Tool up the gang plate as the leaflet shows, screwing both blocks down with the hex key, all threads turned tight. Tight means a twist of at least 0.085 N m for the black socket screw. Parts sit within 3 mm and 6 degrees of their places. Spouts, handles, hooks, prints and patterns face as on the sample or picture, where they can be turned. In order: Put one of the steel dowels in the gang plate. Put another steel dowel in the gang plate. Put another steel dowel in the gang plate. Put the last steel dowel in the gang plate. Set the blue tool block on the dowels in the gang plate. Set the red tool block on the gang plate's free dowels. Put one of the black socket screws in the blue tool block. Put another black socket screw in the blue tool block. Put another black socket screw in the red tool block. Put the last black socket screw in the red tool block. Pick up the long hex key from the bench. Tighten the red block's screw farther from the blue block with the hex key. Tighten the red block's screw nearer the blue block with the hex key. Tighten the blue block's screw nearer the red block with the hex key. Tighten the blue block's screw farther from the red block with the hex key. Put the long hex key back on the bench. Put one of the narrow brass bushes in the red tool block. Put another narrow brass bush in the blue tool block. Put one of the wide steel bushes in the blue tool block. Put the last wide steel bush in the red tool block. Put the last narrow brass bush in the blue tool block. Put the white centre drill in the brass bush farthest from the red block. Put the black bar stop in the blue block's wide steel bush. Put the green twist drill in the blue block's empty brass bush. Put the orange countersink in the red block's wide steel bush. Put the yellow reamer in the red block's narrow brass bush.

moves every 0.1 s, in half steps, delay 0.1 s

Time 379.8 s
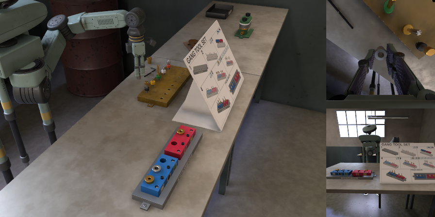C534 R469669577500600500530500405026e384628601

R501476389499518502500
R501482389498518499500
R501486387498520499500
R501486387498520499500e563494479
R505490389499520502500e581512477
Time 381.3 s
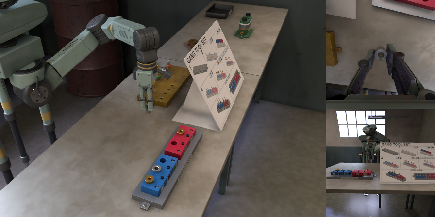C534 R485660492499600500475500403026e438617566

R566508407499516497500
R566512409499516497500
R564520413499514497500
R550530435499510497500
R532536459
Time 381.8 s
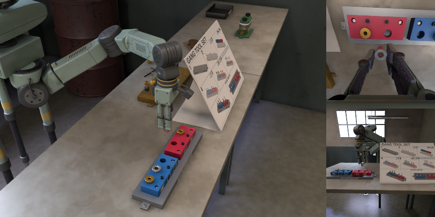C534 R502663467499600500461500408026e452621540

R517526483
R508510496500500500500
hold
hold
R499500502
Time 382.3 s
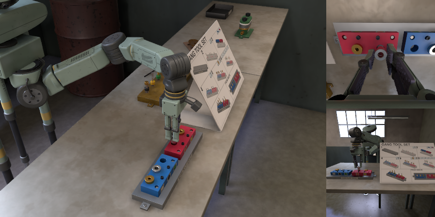C534 R506668462500600500458500409026e455624534

hold
R500502500
R502504501
R502506501
R502508501
R500510500
R500510500
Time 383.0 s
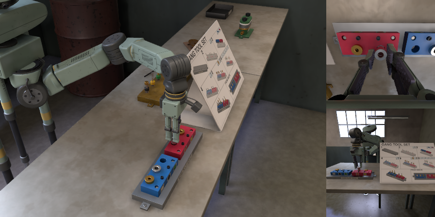C534 R506669462500600500458500409026e455624534

R500506500
hold
hold
R500512500
R500520500
R500526500
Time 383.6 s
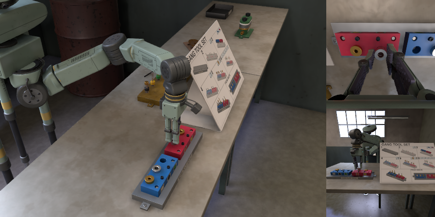C534 R506671462500600500458500409026e455625535

R500528500
R500530500
R500526500
hold
hold
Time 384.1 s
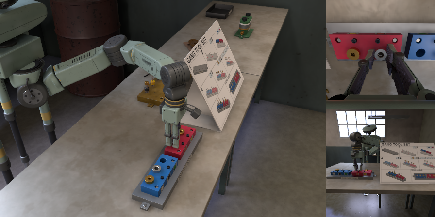C534 R506675462500600500459500409026e456627536

R502508501
R502502501500500500510
R502500501500500500509
hold
hold
hold
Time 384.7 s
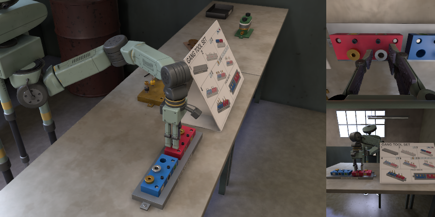C534 R507675462500600500459500409035e456627536

hold
R497482503
R492464510500500500511
R475452533500494500500
R458454557500486500500
R444460577500482500500
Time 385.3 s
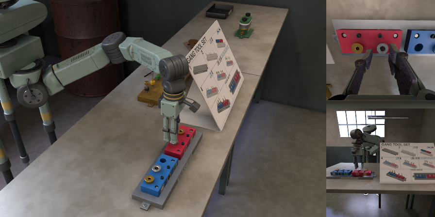C534 R503668466500600500461500408041e452622542

R437466583500480500500
R434474584499478502500
R435476589501476503500
R438480592501476503500e437490583
R444482592499474502500
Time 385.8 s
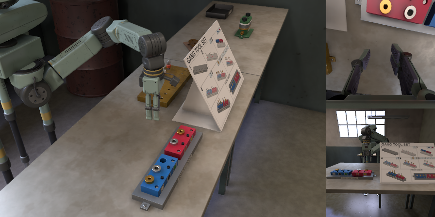C534 R487660489501600500480500402046e437616566

R451486597499472502500
R458490602501472503500e443526573
R467494605501472503500e447538568
R476498611501470503500e435522561
R485500610501470503500e422498550
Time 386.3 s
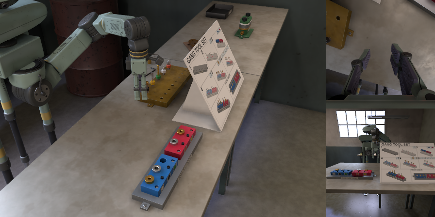C534 R476657512501600499502499400046e423620582

R491502610499470502500
R499506613500468500500
R502508610502468501500
R505508608502470501500
R505508608502470501500
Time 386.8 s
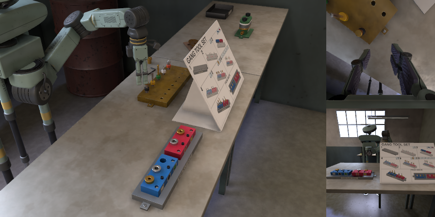C534 R474658542500600499530499405046e404622594

R505508608502470501500
R504508610502468501500
R504508610500470500500
R505508608500470500500
R506508611502470501500
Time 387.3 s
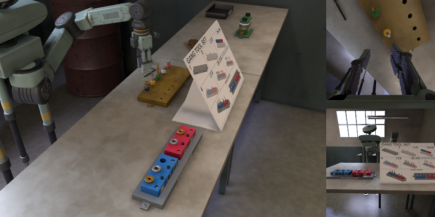C534 R476660571500600499556499417046e394625598

R505508608503472499500
R506508611503472499500
R506508609503472499500
R505508608502474501500
R505508608502476501500
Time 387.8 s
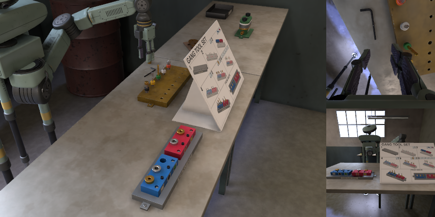C534 R477662600500600499576500435046e391627600

R506512609501478498500
R508518605503478499500
R506530605503478499500
R506542592503482499500
R504554570503488499500
